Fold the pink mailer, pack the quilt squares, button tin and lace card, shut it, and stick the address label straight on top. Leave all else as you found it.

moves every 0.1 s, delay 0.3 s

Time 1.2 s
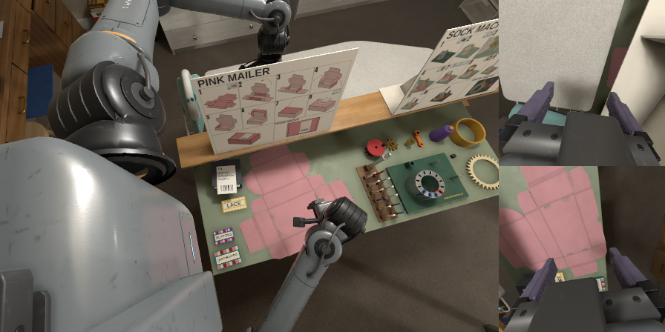C572 R549680263500600500525500403094e499644190 L512672380500600500525500403094e444577374 E575572

hold
L488491501
L470477502
L458470502
L454472500
L451479497
L449486495
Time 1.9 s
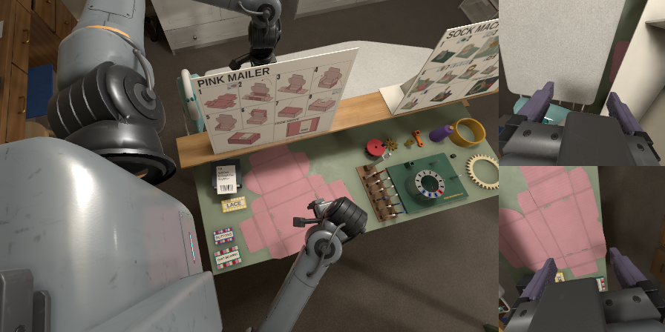C572 R549680263500600500525500403094e499644190 L503665381500600500525500403094e439568374 E575572

L447491494
L446495493
L445497492
L446497492e481473479
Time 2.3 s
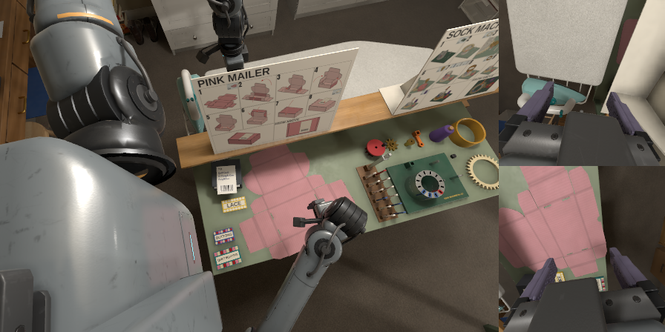C572 R549680263500600500525500403094e499644190 L481657379500600500525500403094e429540369 E575572

L446497493
L446497493
L460498495
L483499498
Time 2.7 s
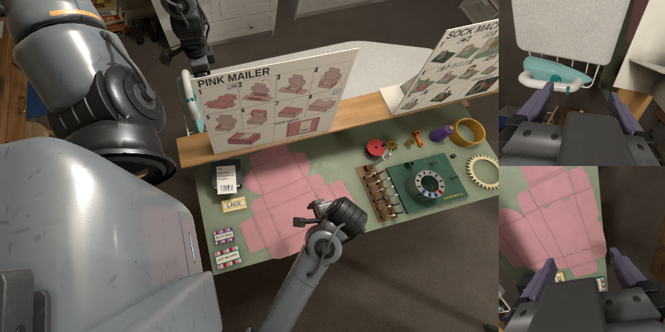C572 R549680263500600500525500403094e499644190 L457656376500600500525500403094e420524359 E575572

hold
hold
hold
B500499503
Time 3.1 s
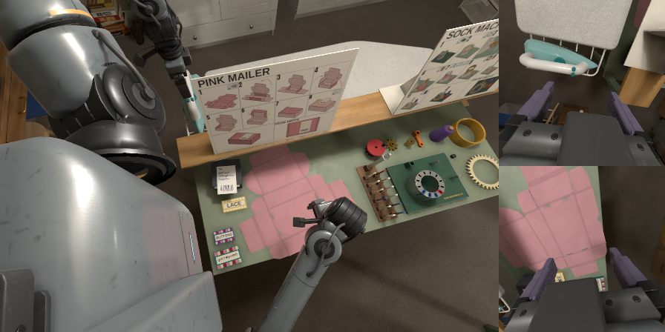C572 R549680263500600500525500403094e499644190 L443655374500600500525500403094e416518353 E575572

B502496509
B503491518
B505486527
B506482536
B508478544
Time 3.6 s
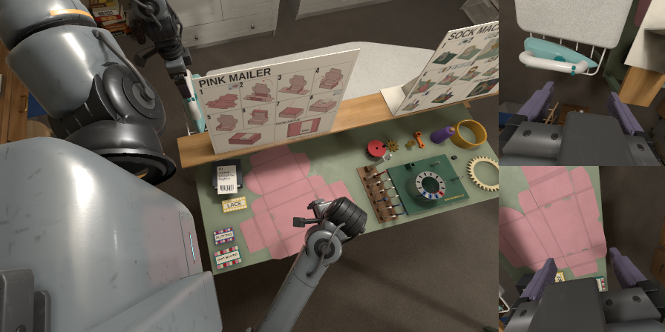C572 R549680263500600500525500403094e499644190 L443655374500600500525500403094e415518352 E575572

B510475551
B511472557
B512469563
B513467569
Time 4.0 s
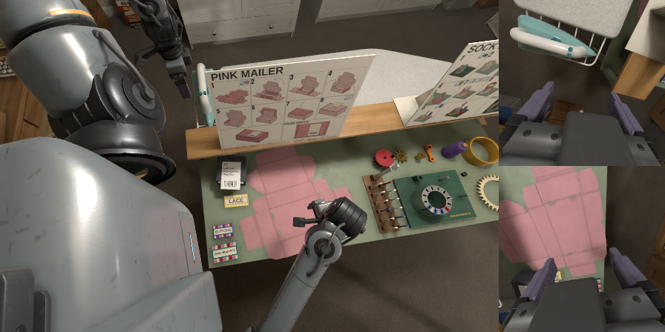C572 R549680263500600500525500403094e499644190 L443655374500600500525500403094e416518353 E575572

B514465573
B515464575
B516463577
B516462579
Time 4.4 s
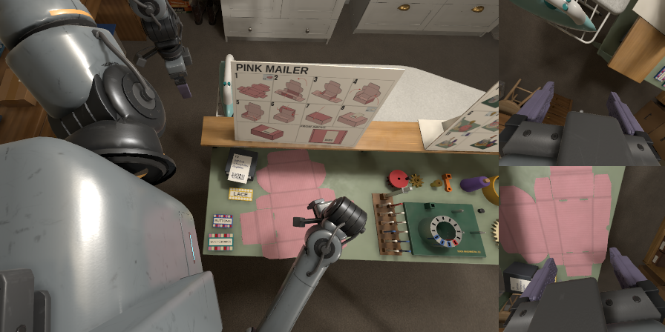C572 R549680263500600500525500403094e499644190 L443655374500600500525500403094e416518353 E575572

B516462580
B516462578
B515463576
B514465573
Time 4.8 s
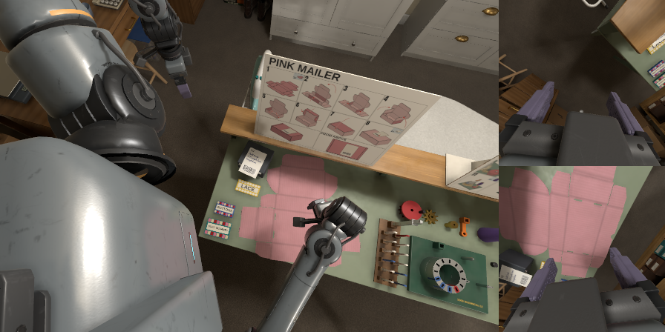C572 R549680263500600500525500403094e499644190 L443655374500600500525500403094e416518353 E575572

B513467569
B513469564
B512472559
B510475551
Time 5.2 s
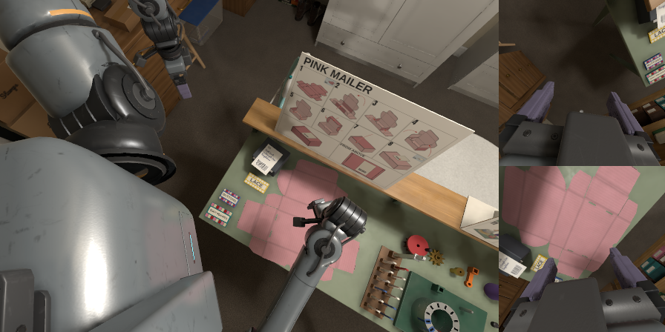C572 R549680263500600500525500403094e499644190 L443655374500600500525500403094e416518353 E575572

B508478544
B506482537
L500500500 B505486529
B503491520
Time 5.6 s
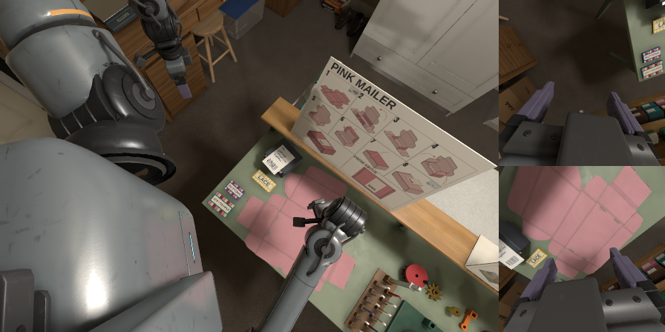C572 R549680263500600500525500403094e500644190 L443655374500600500525500403094e415518352 E575572

B501495510
hold
hold
hold
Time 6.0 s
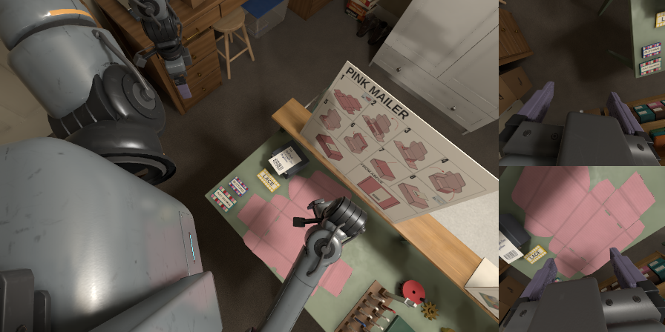C572 R549680263500600500525500403094e499644190 L443655374500600500525500403094e416518353 E575572

hold
hold
R500502500 L500502500
R500506500e500506500 L500506500e500506500
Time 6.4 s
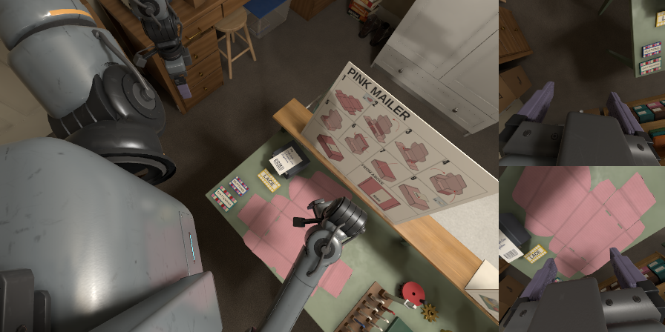C572 R549680263500600500525500403094e499644190 L443655374500600500525500403094e416518353 E575572

R500511500e500512500 L500511500e500511499
R500511500e500512500 L500511500e500511499
Re500506500
hold
L500500500
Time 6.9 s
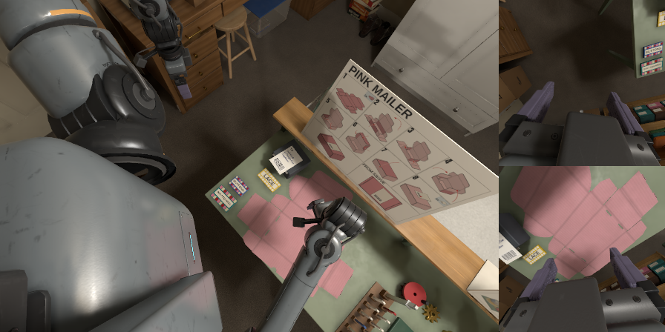C572 R549681263500600500525500403094e499644190 L443655374500600500525500403094e416518354 E575572

hold
hold
E498529
E485527
E460524
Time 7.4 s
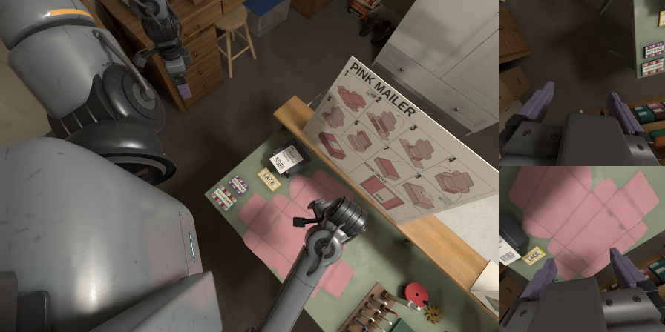C572 R549680263500600500525500403094e499644190 L443655374500600500525500403094e416518353 E575572

E429520
E398514
E373508
E357502
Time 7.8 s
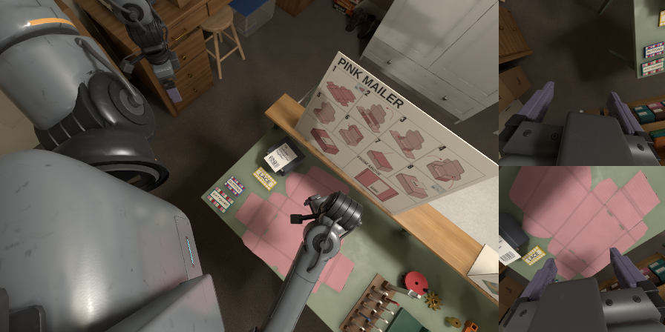C572 R546680268500600500534500406094e503644191 L430655369500600500534500406094e405518345 E570572

E351496
E355490
E370486
E393487
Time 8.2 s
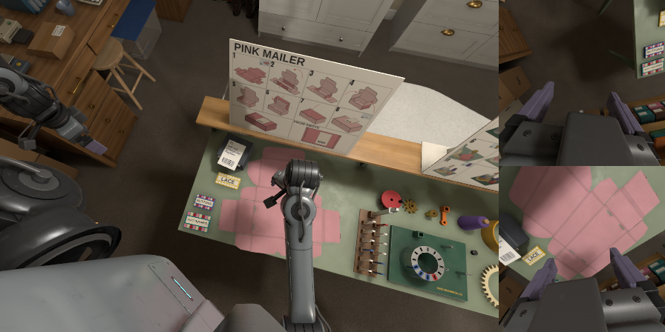C571 R518680292500600500584500445094e530644204 L365655303500600500584500445094e359518269 E533572

E425491
E458495
hold
hold
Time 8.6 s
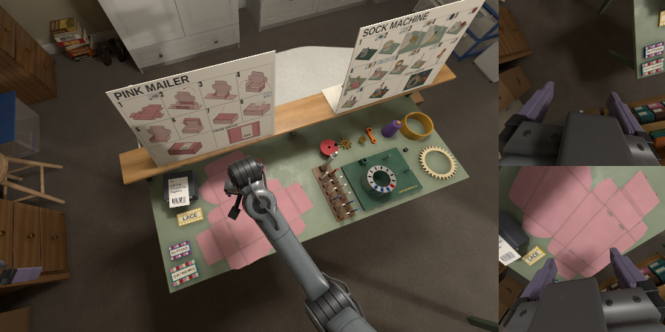C568 R489681295500600500600500493094e542645224 L350656230500600500600500493094e361519197 E504568

hold
hold
hold
hold
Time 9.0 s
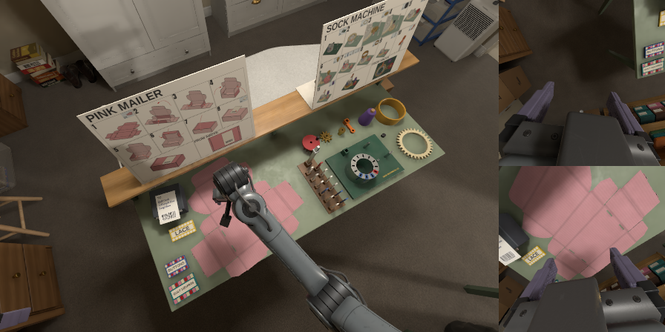C568 R485681294500600500600500499094e543645227 L351656220500600500600500499094e364519189 E500568

hold
L501501502500501500500
L504504505501503500500
L507508509501505500500
L510511514501506500500e492509511
L513514518502508500500e490511515
L518518521503511499500e488516516
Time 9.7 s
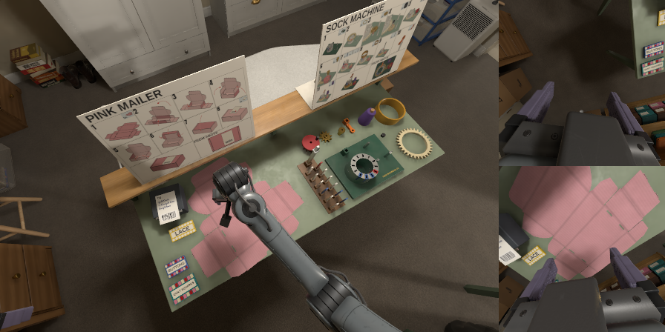C568 R485681294500600500600500499094e543645227 L352657222500600501600500496094e364520189 E500568

L524521525504512499500e487520517
L530523527504513499500e487524519
L535524529506514499500e487528520
L541525530507513498500e487532519
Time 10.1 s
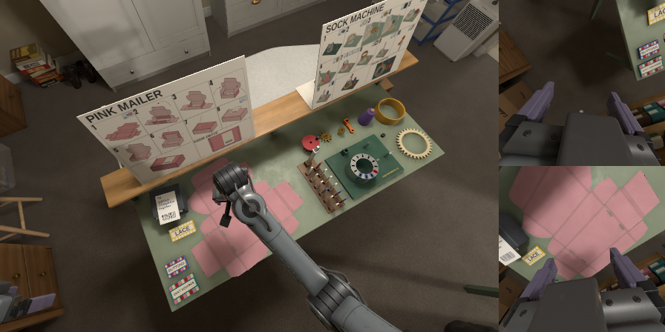C568 R485681294500600500600500499094e543645227 L360666232502600505598499479094e358528197 E500568

L548525530508513497500e487536517
L554524529509512497500e489541517
L558521529509511497500e491544516
L562518527510509496500e494548513
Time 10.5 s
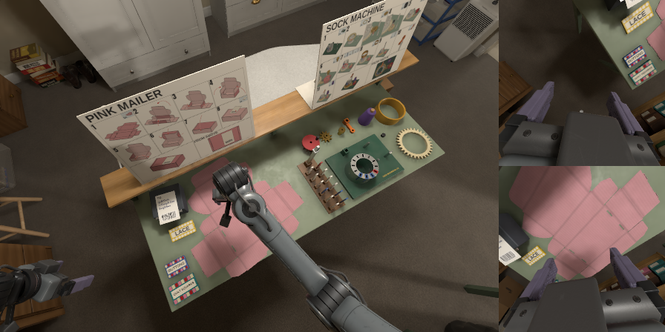C568 R485681294500600500600500499094e543645227 L376676243506599513592500462094e353537204 E500568

L564513525511507496500e496550508
L563508523510504496500
L562504521510502495500
L558499519510499496500e508553496
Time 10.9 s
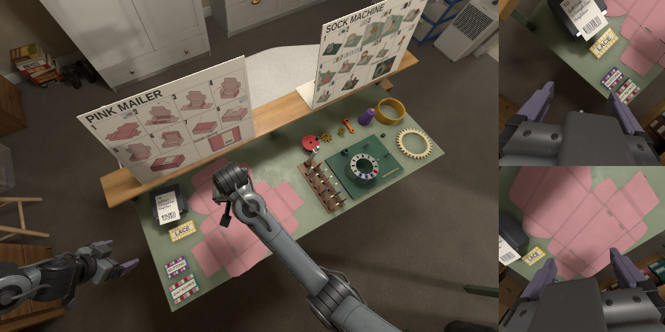C568 R485681294500600500600500499094e543645227 L403685256514596526585502448094e349558210 E500568

L552496516508497496500e512553489
L545493513506494497500e514550485
L538490513506492497500e518547483
L531489510504491498500e521544480
